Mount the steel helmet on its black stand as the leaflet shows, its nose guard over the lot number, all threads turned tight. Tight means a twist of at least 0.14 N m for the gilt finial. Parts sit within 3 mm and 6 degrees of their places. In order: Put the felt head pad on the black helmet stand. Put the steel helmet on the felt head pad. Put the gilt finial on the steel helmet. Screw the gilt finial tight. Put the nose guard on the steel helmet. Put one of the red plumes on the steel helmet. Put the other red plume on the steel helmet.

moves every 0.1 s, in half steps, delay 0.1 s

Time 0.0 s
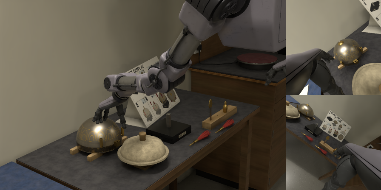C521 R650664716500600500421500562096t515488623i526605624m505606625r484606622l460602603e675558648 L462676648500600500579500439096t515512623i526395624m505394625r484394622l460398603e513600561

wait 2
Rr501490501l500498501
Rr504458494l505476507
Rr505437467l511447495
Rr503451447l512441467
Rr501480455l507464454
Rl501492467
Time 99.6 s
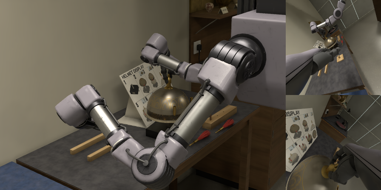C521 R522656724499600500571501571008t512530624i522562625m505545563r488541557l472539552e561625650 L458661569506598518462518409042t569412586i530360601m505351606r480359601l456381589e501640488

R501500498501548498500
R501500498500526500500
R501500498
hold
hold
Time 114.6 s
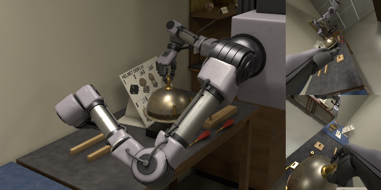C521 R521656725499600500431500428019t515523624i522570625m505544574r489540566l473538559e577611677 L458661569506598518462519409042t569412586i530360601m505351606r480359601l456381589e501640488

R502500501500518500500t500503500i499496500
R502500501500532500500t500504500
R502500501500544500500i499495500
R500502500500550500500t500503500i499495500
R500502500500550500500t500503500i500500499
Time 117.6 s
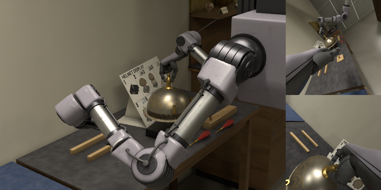C521 R522656725499600499410499544008t511530623i522560625m505545563r488543556l472540551e591643660 L458661569506598518462519409042t569412586i530360601m505351606r480359601l456381589e501640488

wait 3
Rt510523492i498479490
Rt504509498i499492497
Rt499500500i500501500
Rt500499500
R502500501500500500500
Rt500499500i500500499
Rt500498500i500502500
Rt501494500i501507500m500499503r500499502l500499502
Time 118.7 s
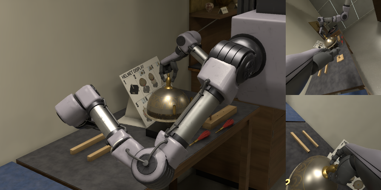C521 R522656725499600499409499543011t512527624i522563625m505545563r488543556l472540551e591643661 L458661569506598518462519409042t569412586i530360601m505351606r480359601l456381589e501640488

Rt502493501i501510501m500499506r500499505l500499504
Rm500500506r500499505l501498505
Rt502498500i500503500m500500506r500499505l500499505
Rm500500505r500499505l500499504
R498498499t501500500m500500504r500498504
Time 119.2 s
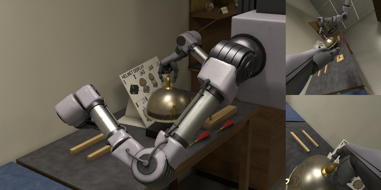C521 R522656725499600499410499543023t514520624i523573625m505544570r488542562l473538557e591643661 L458661569506598518462519409042t569412586i530360601m505351606r480359601l456381589e501640488

R498488499
R500474500
R499458502
R499452502
R500458500
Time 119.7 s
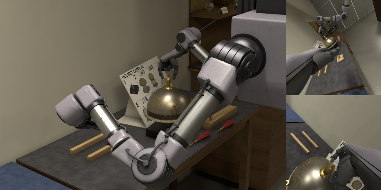C521 R522651725499600499410499543023t515520624i523572625m505544574r489540566l473537559e590641662 L458661569506598518462519409042t569412586i530360601m505351606r480359601l456381589e501640488

R500470500
R500484500
R500494500
hold
hold
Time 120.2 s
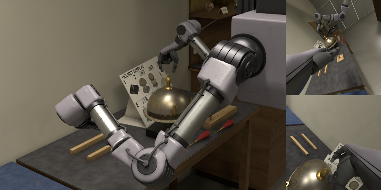C521 R522644725499600499410499543023t515520624i523572625m505544574r489540566l473537559e588638664 L458661569506598518462519409042t569412586i530360601m505351606r480359601l456381589e501640488

Ri500500501
Rt500497501i500504502m500500504
Rt500488502i501514502m500503520
Rt500477501i502521501m500524542
Rt500474498i503526497m500547543
Rt501481497i502518497m500549527
Rm500539508
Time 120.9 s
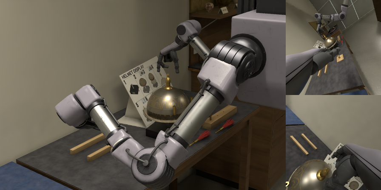C521 R522644725499600499410499543069t515498626i525596627m505567617r489540566l473537559e588638664 L458661569506598518462519409042t569412586i530360601m505351606r480359601l456381589e501640488

Ri500503499m500520501
hold
R502498501t500501500i500497501m500498500
R512490504500502500500t500504501i499493501m500493500
R528480511500506500500t500507501i499490501m500490500
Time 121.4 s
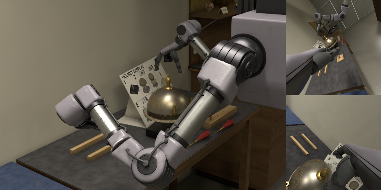C521 R522644725499600499410499543096t515489623i526605625m505605626r489540566l473537559e588638664 L458661569506598518462519409042t569412586i530360601m505351606r480359601l456381589e501640488

R552476521499508497500t500509501i499490500m500490500
R574480530499510497500t499510501i499491500m500490500
R596494537501510498500t499510500i499491500m500490500
R609514542499510497500t500511500i499490500m500489500
R609536542498510499500t500509500i499489500m500489500
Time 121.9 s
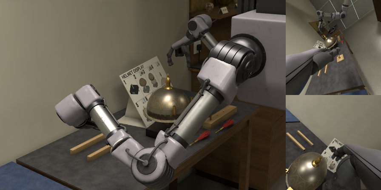C521 R538639731500600500413500549071t515502625i524588626m505589626r489540566l473537559e603638671 L458661569506598518462519409042t569412586i530360601m505351606r480359601l456381589e501640488

R601554540498510499500t500509500i499489500m500489500
R589572533498510499500t500510500i499490500m500489500
R577588530500508500500t500509500i499490500m500489500
R566600526500508500500t500510500m500494500
R555604520500508500500t500510500i499494500m500494500
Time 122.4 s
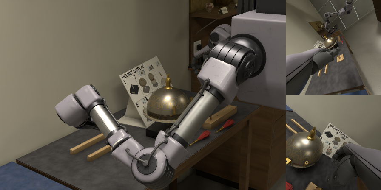C521 R564656742502600498418502557038t515517625i523571626m505571626r489540566l473537559e637636675 L458661569506598518462519409042t569412586i530360601m505351606r480359601l456381589e501640488

R538598513501506498500t500502499i500497499m500497499
R527586510501504498500t501511497i499491498m500492497r500500499l500500499
R515566506t500503500i500499500m500499500r500500501l500500501
R510544503500502500500t500502501r500500501l500500501
R505520503t500502500i500499500m500499500
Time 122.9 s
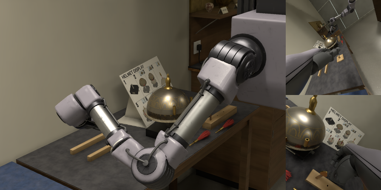C521 R574680746502600498421503561017t515530623i522562625m505562624r489540565l473537559e643640669 L458661569506598518462519409042t569412586i530360601m505351606r480359601l456381589e501640488

Rt500501500i500501500m500501500
Ri500501500
R498500499
hold
R500500500
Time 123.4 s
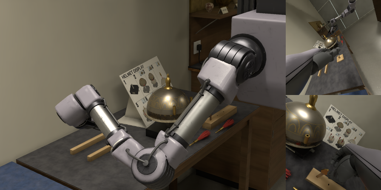C521 R575683746502600498421503561020t515530624i522564625m505564625r489540566l473537560e643641669 L458661569506598518462519409042t569412586i530360601m505351606r480359601l456381589e501640488

R500502500
R500512500
R500524500
R501534498
R501538498503500499500
R501534498
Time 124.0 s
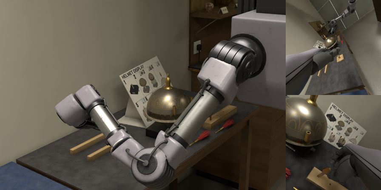C521 R575688746502600498421503561020t515530624i522564625m505565625r489540566l473537560e642642667 L458661569506598518462519409042t569412586i530360601m505351606r480359601l456381589e501640488

R500524500
hold
R500502500
hold
hold
Rt500501500i500499500m500499500
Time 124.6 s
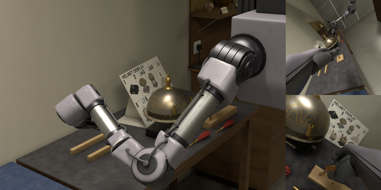C521 R575693746503600499421503561020t515530624i522564625m505564625r489540566l473537560e640644666 L458661569506598518462519409042t569412586i530360601m505351606r480359601l456381589e501640488

Rt500504500i500496500m500496500
Rt500504500i500495500
Rt500504500i500495500m500496500
Rt500504500i500495500m500496500
Rt500504500i500495500m500496500
Rt500504500i500495500m500495500
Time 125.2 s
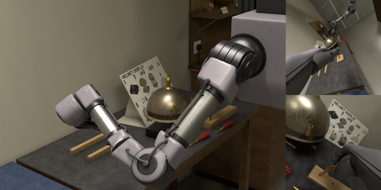C521 R575693746503600499421503561007t515536624i521557625m505558625r489540566l473537560e640644666 L458661569506598518462519409042t569412586i530360601m505351606r480359601l456381589e501640488

Rt500504500i499495500m500495500
Rt500504500i500495500m500495500
Rt500504499i500497499m500499499
Rt501516494i499492496m500494496r500501498l500500498
Rt503527488i499487494m500489494r500500497
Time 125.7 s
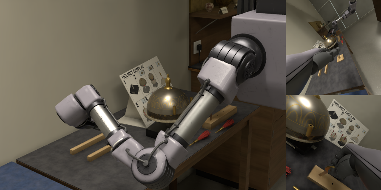C521 R575693746503600499421503561001t515538625i521553626m505554625r489540566l473537560e640644666 L458661569506598518462519409042t569412586i530360601m505351606r480359601l456381589e501640488

Rt504530485i499484493m500487493r500500497l500500497
R500488500i499483493m500486493r500500497
R500472500i499483492r500500497l500500498
R500458500r500500497l500500498
R500450500r500500497l500500498
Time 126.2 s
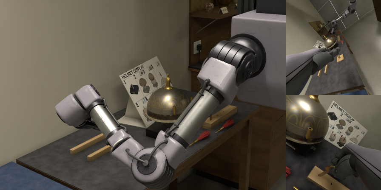C521 R575689746503600499421502561000t515540624i521553626m505553625r489540561l473537556e641644666 L458661569506598518462519409042t569412586i530360601m505351606r480359601l456381589e501640488

R500456500
R501468503r500501497l500501498
R500482500
hold
R500500500r500501499l500501498
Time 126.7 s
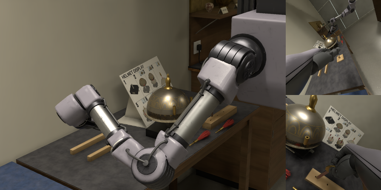C521 R575680746503600499421503561000t515540624i521553625m505553625r488541557l473538553e644640669 L458661569506598518462519409042t569412586i530360601m505351606r480359601l456381589e501640488

hold
hold
R497484496
R495466493
R490446485
R481432476501498503500
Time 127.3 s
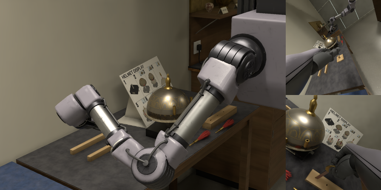C521 R574675744503600499421503562000t515540624i521553625m505553625r488542556l472539551e645639670 L458661569506598518462519409042t569412586i530360601m505351606r480359601l456381589e501640488

R468422463503498504500
R457416448
R450426437501500503500
R441438428503498504500
R437452419503498504500
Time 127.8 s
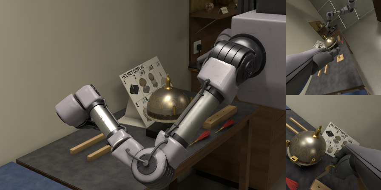C521 R564655731500600502421499561000t515540624i521553625m505553625r488542556l472539551e645638671 L458661569506598518462519409042t569412586i530360601m505351606r480359601l456381589e501640488

R433464417501498503500
R433476417503498504500
R439488427503498504500
R457504445502498501500
R473516465502498501500
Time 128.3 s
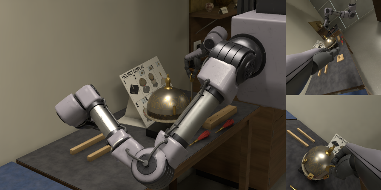C521 R547648710496600505420494559000t515540624i521553625m505553625r488542556l472539551e620652658 L458661569506598517462518409042t569412586i530360601m505351606r480359601l456381589e501640488

R488524485
R497526496t505528486i499482492m500486492r500501499l500501500
R499516502
hold
R500500500
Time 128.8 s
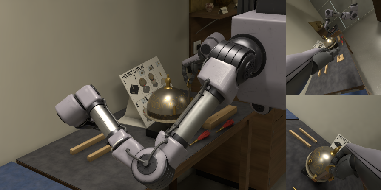C521 R545653707496600505419493559000t515540624i521553626m505553625r488543555l472540551e615657650 L458661569506598518462519409042t569412586i530360601m505351606r480359601l456381589e501640488

hold
hold
hold
R500500500500498500500
R499502497499494502500
R499506497500494504500
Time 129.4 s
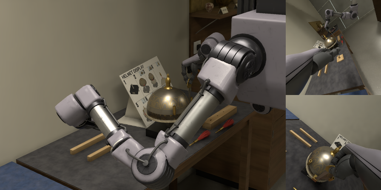C521 R545653707496600505419493558000t515540624i521553626m505553625r488543555l472540551e615657650 L458661569506598518462519409042t569412586i530360601m505351606r480359601l456381589e501640488

R500510500501496503500
R502512501
R499510502
R500510500
R500510500
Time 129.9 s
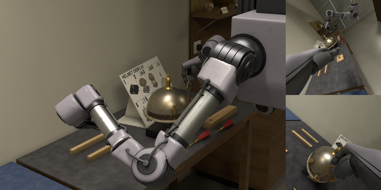C521 R545656707494600505417492556000t515540624i521553626m505553625r488543555l472540551e618657650 L458661569506598518462519409042t569412586i530360601m505351606r480359601l456381589e501640488

R500510500
R500512500
R500510500
hold
hold
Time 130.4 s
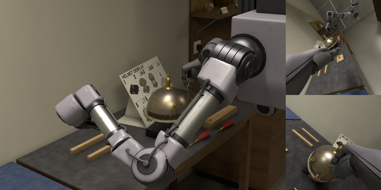C521 R545658707494600505417492556000t515540624i521553626m505553625r488543555l472540551e619658649 L458661569506598518462519409042t569412586i530360601m505351606r480359601l456381589e501640488

hold
R500514500
R500530500
R500546500
R500556500
R501558498
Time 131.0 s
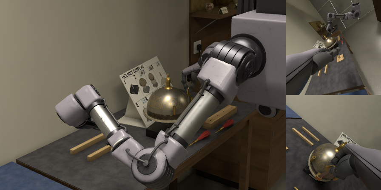C521 R545664707494600505417492556000t515540624i521553626m505553625r488543555l472540551e620659646 L458661569506598518462519409042t569412586i530360601m505351606r480359601l456381589e501640488

R501554498
R500542500
R500532500501500503500
R501524498
R501516498
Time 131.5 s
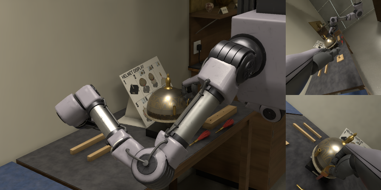C521 R545677707493600505417491556000t515540624i521553626m505553625r488543555l472540551e623661640 L458661569506598518462519409042t569412586i530360601m505351606r480359601l456381589e501640488

R500508500
hold
hold
Rt504521491i499486494m500490495
Rt501507497i500495498m500496498
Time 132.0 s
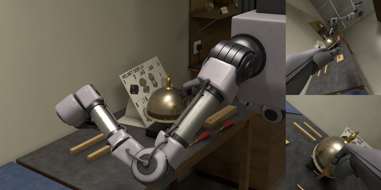C521 R545680707493600505417491556000t515540624i521554626m505553625r488543555l472540551e624662639 L458661569506598518462519409042t569412586i530360601m505351606r480359601l456381589e501640488

Rt500499500i500501500m500501500
hold
Ri500501500m500501500
Rt500500499i500501500m500501500
Rt500498500i500503500m500504500
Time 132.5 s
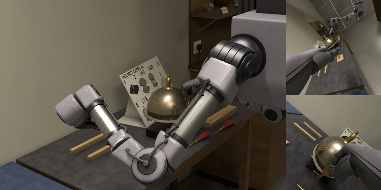C521 R545680707493600505417491556002t515538624i521556626m505554625r488543555l472540551e624662639 L458661569506598518462519409042t569412586i530360601m505351606r480359601l456381589e501640488

Rt500493500i501507499m500508500r500499503l500499502
Rm500510500r500497506l501498505
Rt500496500i500504500m500511501r500497507l501498506
R497498501t500499500m500511502r500499506l500499505
R498484499m500511503r500500504l500500503
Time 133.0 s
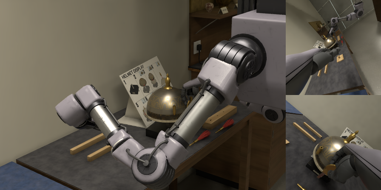C521 R545679706493600506418491556014t515531624i522563625m505558622r489540562l473538557e624662639 L459661569506598518462519409042t569412586i530360601m505351606r480359601l456381589e501640488

R501466498m500510504r500500503l500500502
R515452492m500506503
R537450486497502501500m500497501
R569470473493506501500m500494499
R593496461488508501500
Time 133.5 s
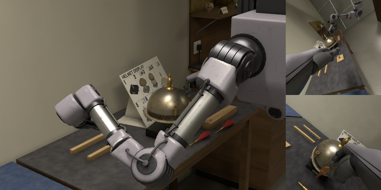C521 R550669704492600505418491557018t515531624i522563626m505566627r489540566l473538559e629660643 L458661569506598518462519409042t569412586i530360601m505351606r480359601l456381589e501640488

R595532457485510503500m500497499
R574564467484512505500
R536592487484510505500
R498606508486508504500
R474608520489508503500
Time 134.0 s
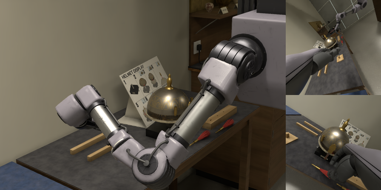C521 R568684697489599492424497565016t515531624i522562626m505562625r489540566l473538559e662650643 L459661569506598518462519409042t569412586i530360601m505351606r480359601l456381589e501640488

R463604528493506501500
R461586527496504500500
R462568525497504501500
R474548520
R485530512500502500500
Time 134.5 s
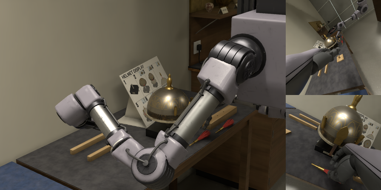C521 R559708703487598486428500569016t515531624i522562626m505562625r489540566l473538559e642661636 L458661569506598517462518409042t569412586i530360601m505351606r480359601l456381589e501640488

R492514507
hold
hold
hold
hold
R501516498t500496500i500504500m500504500
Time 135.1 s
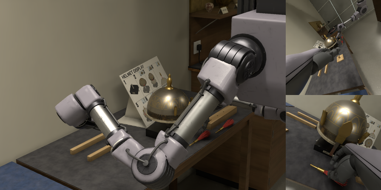C521 R557711704487598486428500569016t515531624i522562626m505562625r489540566l473538559e637662636 L458661569506598518462519409042t569412586i530360601m505351606r480359601l456381589e501640488

R501532498t500494500i501506500m500507500
R501542498
R500542500t500497500
R502534501i500501500
R500526500
